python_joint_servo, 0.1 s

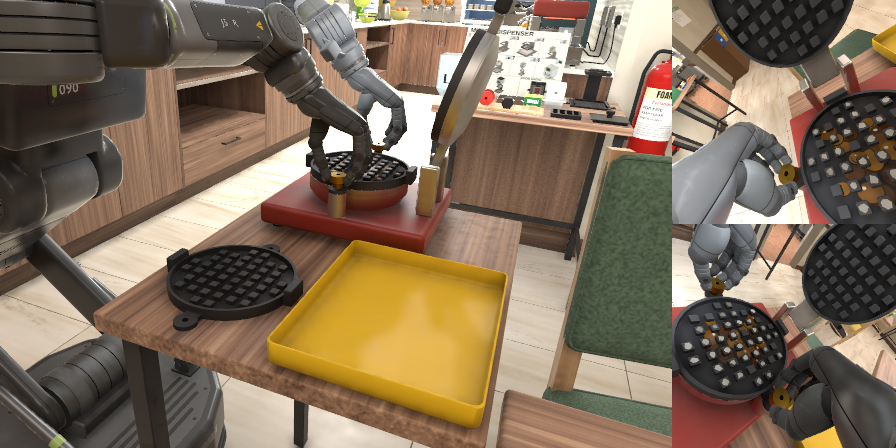R joints 104 15 -94 98 63 -65 61, 518 73 866, -1 0 -100, 87 50 -1, 18, tips 15 31 124, 22 64 126, 4 63 125, -12 58 122, -28 59 109. L joints 119 62 -113 118 60 -69 77, 518 281 866, 0 0 -100, -98 -22 0, 18, tips 14 -31 124, 20 -65 125, 3 -63 124, -12 -60 122, -27 -61 109. Torso joints 185. Base. Camera 784 -611 1116, -33 85 -42, 92 38 5
right.servo_j([1.815, 0.269, -1.649, 1.716, 1.093, -1.140, 1.061])
right.gripper.move(0.018)
right.move_thumb(0.015, 0.031, 0.124)
right.move_index(0.022, 0.064, 0.126)
right.move_middle(0.004, 0.063, 0.125)
right.move_ring(-0.012, 0.058, 0.122)
right.move_little(-0.028, 0.059, 0.109)
left.servo_j([2.078, 1.074, -1.969, 2.062, 1.039, -1.204, 1.336])
left.gripper.move(0.018)
left.move_thumb(0.014, -0.031, 0.124)
left.move_index(0.020, -0.065, 0.125)
left.move_middle(0.003, -0.063, 0.124)
left.move_ring(-0.012, -0.060, 0.122)
left.move_little(-0.027, -0.061, 0.109)
torso.move(0.185)
base.move(0.000, 0.000, 0.000)

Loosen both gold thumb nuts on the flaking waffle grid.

right.servo_j([1.791, 0.330, -1.609, 1.653, 1.337, -0.955, 0.500])
right.gripper.move(0.003)
right.move_thumb(0.015, 0.049, 0.117)
right.move_index(0.020, 0.050, 0.121)
right.move_middle(0.004, 0.056, 0.122)
left.servo_j([2.101, 0.935, -1.984, 2.026, 1.070, -1.463, 1.745])
left.gripper.move(0.003)
left.move_thumb(0.019, -0.059, 0.113)
left.move_index(0.020, -0.048, 0.119)
left.move_middle(0.004, -0.056, 0.122)
torso.move(0.181)
